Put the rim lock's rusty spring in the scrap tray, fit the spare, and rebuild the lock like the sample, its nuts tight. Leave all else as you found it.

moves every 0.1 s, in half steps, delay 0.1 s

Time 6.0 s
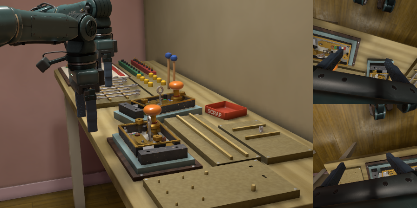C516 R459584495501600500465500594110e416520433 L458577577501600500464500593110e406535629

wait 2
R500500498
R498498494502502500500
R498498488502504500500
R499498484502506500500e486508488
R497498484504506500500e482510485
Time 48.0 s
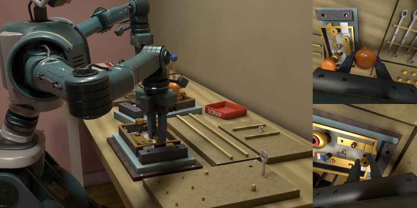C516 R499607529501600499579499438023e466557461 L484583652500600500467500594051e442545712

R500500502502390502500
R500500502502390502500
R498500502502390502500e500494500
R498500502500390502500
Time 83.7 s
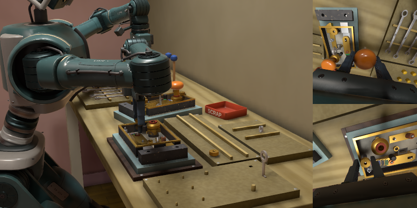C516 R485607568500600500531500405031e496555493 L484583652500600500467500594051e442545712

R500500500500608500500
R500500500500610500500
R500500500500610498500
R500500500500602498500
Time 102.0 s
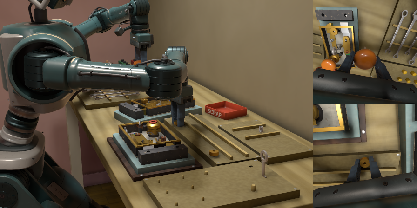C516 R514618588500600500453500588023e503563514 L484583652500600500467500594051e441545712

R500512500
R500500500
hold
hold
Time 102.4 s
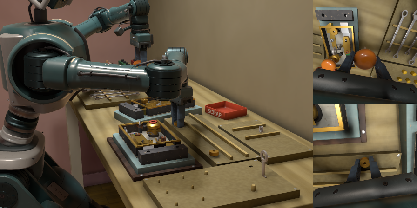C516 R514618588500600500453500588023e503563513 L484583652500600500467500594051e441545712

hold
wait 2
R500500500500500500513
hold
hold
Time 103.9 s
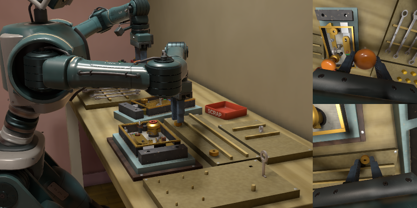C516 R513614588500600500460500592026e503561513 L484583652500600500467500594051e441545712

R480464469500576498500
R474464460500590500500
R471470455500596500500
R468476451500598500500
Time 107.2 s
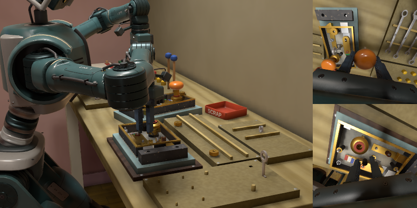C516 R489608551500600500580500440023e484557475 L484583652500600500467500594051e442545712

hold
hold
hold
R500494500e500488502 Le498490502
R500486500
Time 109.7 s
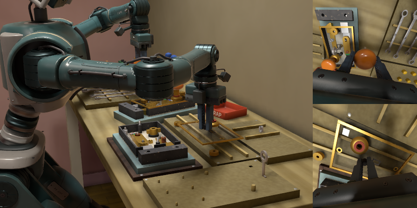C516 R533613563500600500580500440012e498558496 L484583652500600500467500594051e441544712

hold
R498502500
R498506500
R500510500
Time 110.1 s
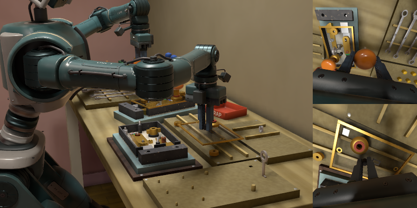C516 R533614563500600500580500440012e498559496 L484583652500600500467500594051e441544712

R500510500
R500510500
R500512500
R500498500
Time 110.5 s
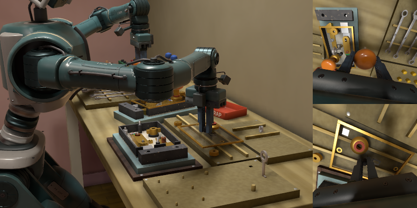C516 R533615563500600500580500440012e498559496 L484583652500600500467500594051e441544712

hold
hold
hold
hold
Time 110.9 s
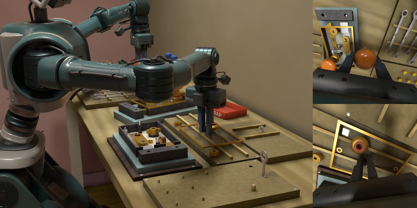C516 R533615563500600500580500440012e498559496 L484583652500600500467500594051e441544712

hold
R500500500500500500513
hold
hold
hold
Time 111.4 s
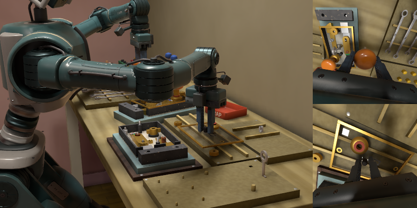C516 R533615563500600500580500440025e498559496 L484583652500600500467500594051e441544712

R500498500
R500496500
R500490500
R498480500
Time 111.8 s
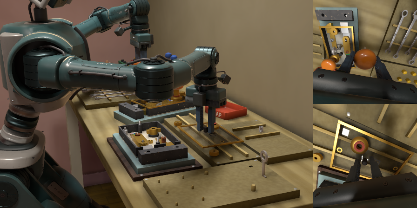C516 R533615563500600500580500440025e498559496 L484583652500600500467500594051e441544712

R495474497500502500500
R490474492500504500500
R478476484500506500500
R457478470500508500500
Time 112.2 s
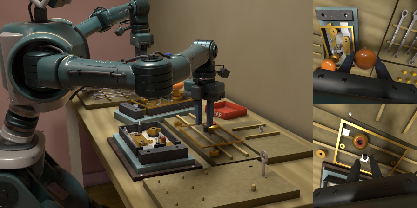C516 R532609562500600500579500439025e497557495 L484583652500600500467500594051e441544712

R440482457500512500500
R431488451500512500500
R429492449500512500500
R429494449500512502500
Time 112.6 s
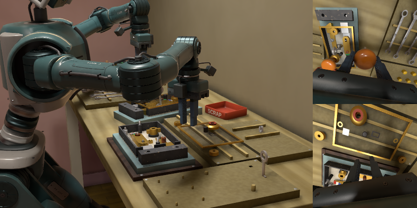C516 R518606552501600500574499433025e491556484 L484583652500600500467500594051e441544712

R431496453500512502500
R441506459498510502500
R455514468498510502500
R474518481500508502500
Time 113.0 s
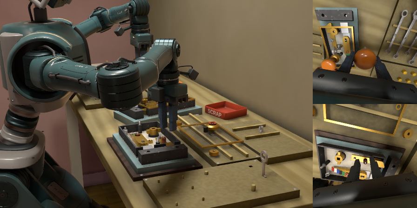C516 R506605543501600500568500427025e481556472 L483583652500600500467500594051e441544712

R490516492500506500500
hold
R500502500
hold
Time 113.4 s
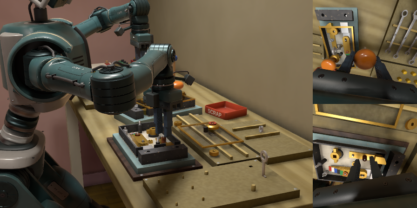C516 R502608541500600500565500424025e478557469 L484583652500600500467500594051e441544712

hold
R500504500
R498510500
R498518500
R500524500
R502520500
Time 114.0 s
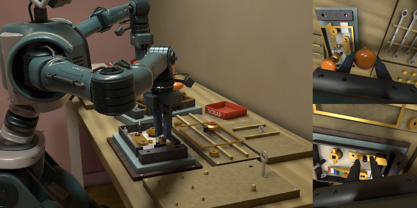C516 R502610541500600500565500424025e478558469 L484583652500600500467500594051e441544712

R500512500
R500506500
hold
hold
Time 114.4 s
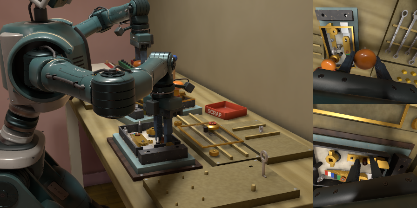C516 R502613541500600500565500424025e477560469 L484583652500600500467500594051e441544712

R500500500500500500474
hold
hold
hold
hold
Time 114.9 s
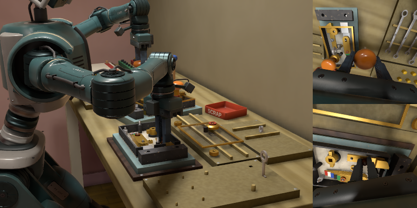C516 R502614541500600500565500424012e477560469 L484583652500600500467500594051e441544712

hold
R500498500
R500494500
R500488500
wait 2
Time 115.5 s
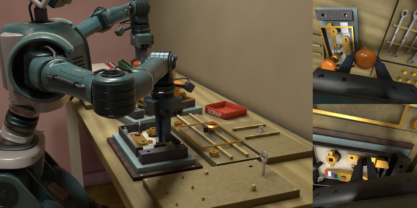C516 R502613541500600500565500424011e478559469 L484583652500600500467500594051e441544712

hold
R500490500
R500484500
R500482500
R500482500
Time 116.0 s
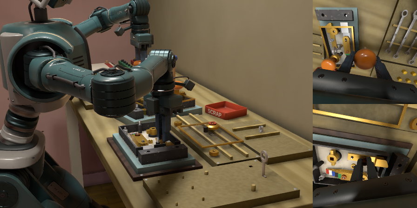C516 R502611541500600500565500424011e478559469 L484583652500600500467500594051e441544712

R500482500e500486498
R500478500
hold
hold
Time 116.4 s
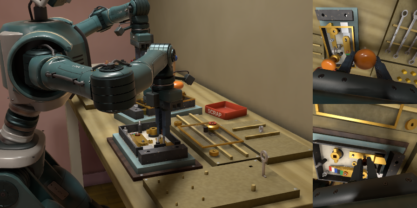C516 R503607541501600500565500424011e478556469 L484583652500600500467500594051e441544712

R498504498
hold
hold
R500498500
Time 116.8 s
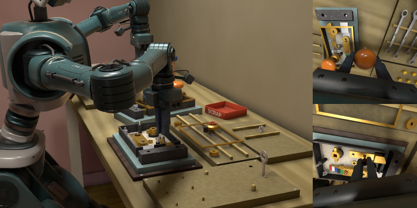C516 R502607540500600500565500424011e477556469 L483583652500600500467500594051e441544712

R500494502
R505488507502504498500
R511482516503508495500
R526484538505510495500
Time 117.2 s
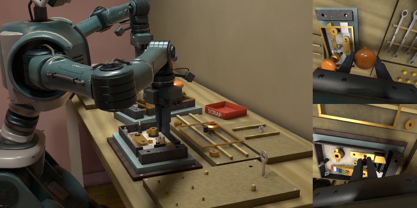C516 R503606542501600501563500423011e478556470 L484583652500600500467500594051e441544712

R541492561507512493500
R553498579506514491500
R558502586506514491500
R561506590509514492500e551498573 Le498500500
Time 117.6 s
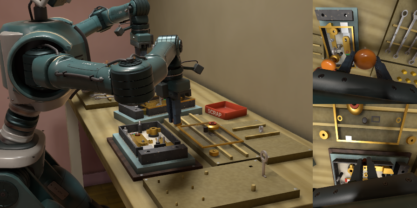C516 R512604556507600505556500417011e487556479 L484583652500600500467500594051e441544712

R561506592509514492500
R561506592508514490500
R561506592510514490500
R561508592511514492500
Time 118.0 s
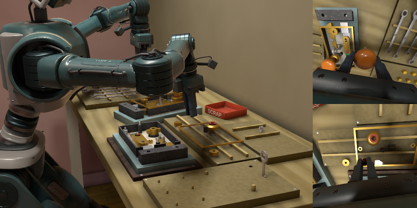C516 R526606576513599510547502412011e498556496 L484583652500600500467500594051e441544712

R563506591509514492500
R563506591509514492500
R561506592511514492500
R561506592511514492500
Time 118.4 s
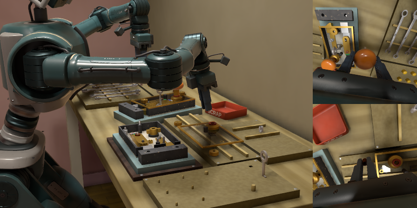C516 R539607596519597514537506407011e503557515 L484583652500600500467500594051e441544712

R564506593511514492500
R564506593513514491500
R563506589513512491500
R555508581511512492500
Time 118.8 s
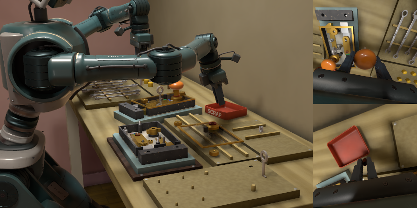C516 R551609614524595519528511405011e504559536 L484583652500600500467500594051e441544712

R548510568511514492500
R533514544511510492500
R519514523507508495500
R510510508
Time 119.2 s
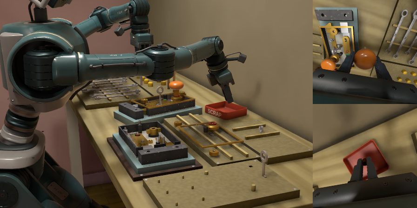C516 R560611629531592523521517404011e500560554 L483583653500600500467500594051e441544712

hold
hold
hold
R498506498
R498512498500498500500
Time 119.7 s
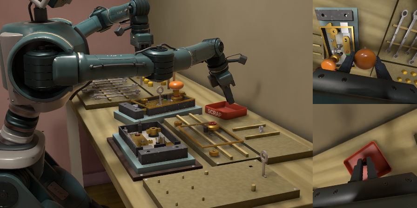C516 R561613630532592524519518404011e500561556 L484583652500600500467500594051e441544712

R496524499498496500500
R494532501498496502500
R494528501498498502500
R496518499498498500500
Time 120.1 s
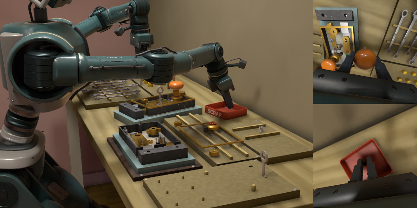C516 R560618630531592524521518404011e499563555 L484583652500600500467500594051e441544712

hold
R500502500
hold
hold
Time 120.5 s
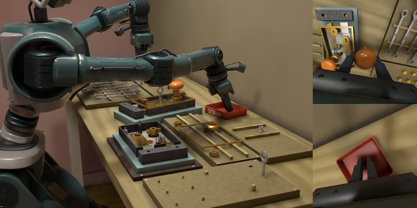C516 R560620630531592523522517404011e499565556 L484583652500600500467500594051e441544712

hold
R500504500
R500508500
R500512500
R500512500
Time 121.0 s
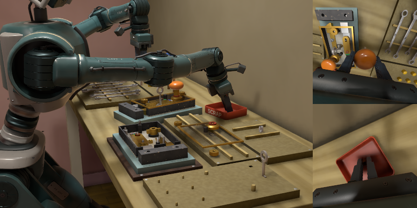C516 R560621630530592523522517404011e499565556 L484583652500600500467500594051e441544712

R500512500
R500500500
hold
hold
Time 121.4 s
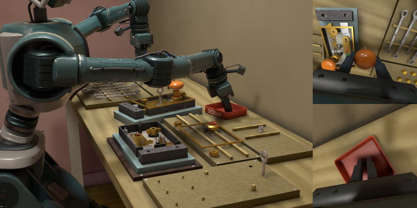C516 R560622630531592523522517404011e499566556 L483583652500600500467500594051e441544712

hold
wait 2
R500500498500500500512
hold
hold
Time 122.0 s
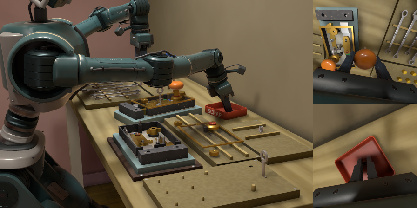C516 R560622630531592523522517404013e499566556 L483583652500600500467500594051e441544712

hold
hold
R500496500
R500488500
R500474500
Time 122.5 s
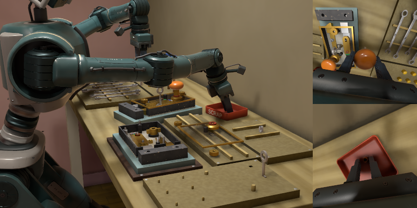C516 R560621630531592523522517404023e499565556 L484583652500600500467500594051e441544712

R500464498500498500504
R505462485498498502500
R511468463496500503500
R521476433495500503500
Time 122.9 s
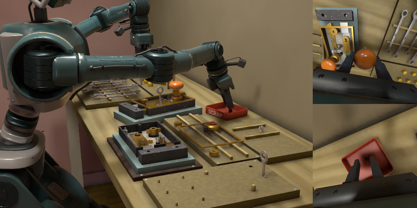C516 R560615628530593523522516404027e500562554 L483583652500600500467500594051e441544712

R527484409491498506500
R530490396491498506500
R530490396491498506500
R532492396491498506500
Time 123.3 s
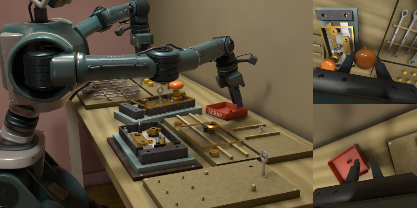C516 R566611610527595518523512403027e503559542 L484583652500600500467500594051e441544712

R532492396491498506500
R532492394491498506500
R531492398491498504500
R528496407491498504500
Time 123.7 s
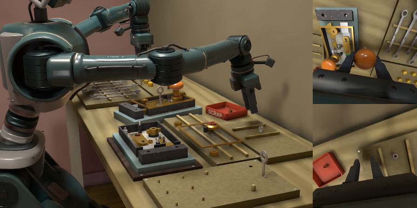C516 R573609587522597512524506403027e505558530 L484583652500600500467500594051e441544712

R523502422493498505500
R516508448493498505500
R509512472
R502510489496500501500
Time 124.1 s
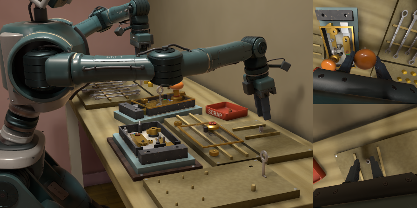C516 R578609570518598506525502403027e505557525 L484583652500600500467500594051e441544712

R501504496
hold
hold
R494510501
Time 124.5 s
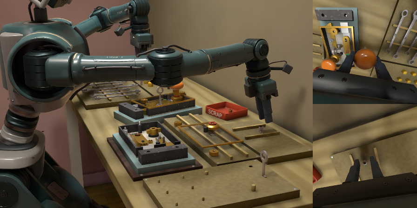C516 R578611568518598505525500403027e505558525 L484583652500600500467500594051e441544712

R486520501
R484526499
R484524501
R490522502
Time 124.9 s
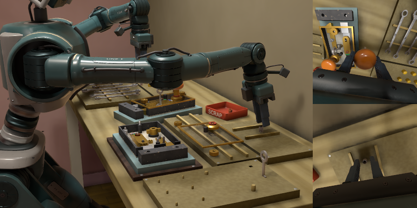C516 R576614568518598505525500403027e504559522 L484583652500600500467500594051e441544712

R496520501
R500516500
R500510500
R500504500
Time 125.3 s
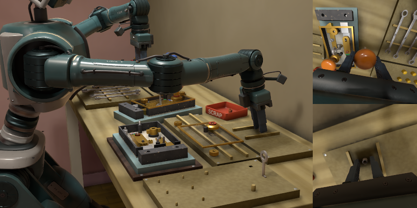C516 R575618569518598505525500403027e504562521 L484583652500600500467500594051e441544712

hold
R502500500500500500472
hold
R500500500
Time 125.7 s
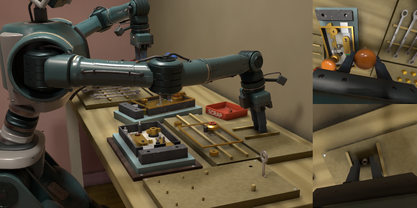C516 R575619569518598505525500403021e504562521 L483583652500600500467500594051e441544712

hold
hold
hold
R500496500
R500490500
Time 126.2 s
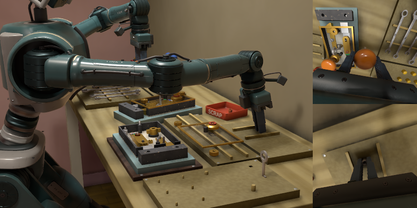C516 R575619569518598505525500403012e504562521 L484583652500600500467500594051e441544712

R496480499500496500500
R489472496500494500500
R467466486500492500500
R440462477500490502500
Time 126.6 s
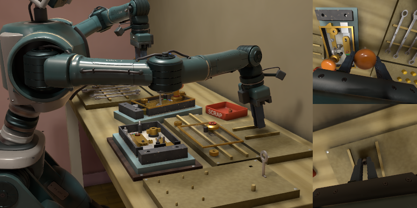C516 R573614568518598505528500404011e504560519 L484583652500600500467500594051e441544712

R420466469500490502500
R405476464500490502500
R398484461500490502500
R398490461498488502500
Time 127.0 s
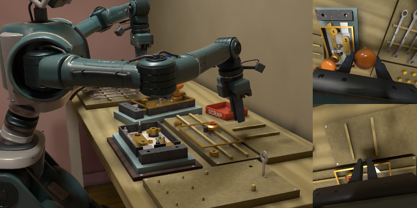C516 R555607561518598507536500407011e499558501 L484583652500600500467500594051e441544712

R398494461498488502500
R398496459500490502500
R398496459501490504500
R398496461499488504500
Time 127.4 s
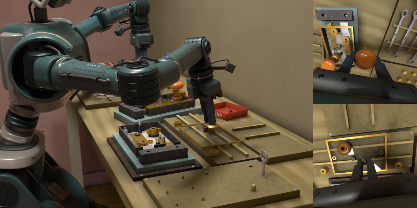C516 R533605552518598508543500410011e490558483 L484583652500600500467500594051e441544712

R398498461498488502500
R398498461500490502500
R409502465500490502500
R425506472500490502500
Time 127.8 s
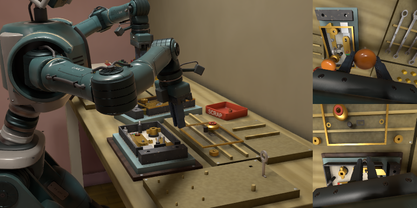C516 R512604544517598510551500414011e478558470 L483583652500600500467500594051e441544712

R450512484500492502500
R474516491500494502500
R491512496500496500500
R498504498500498500500
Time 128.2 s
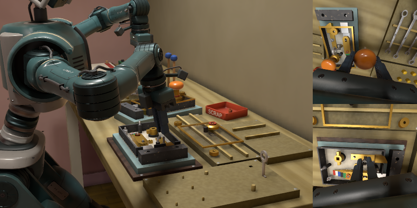C516 R502606540515598511556500417011e470559464 L484583652500600500467500594051e441544712

hold
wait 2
R502502502
R502504502
R502508500
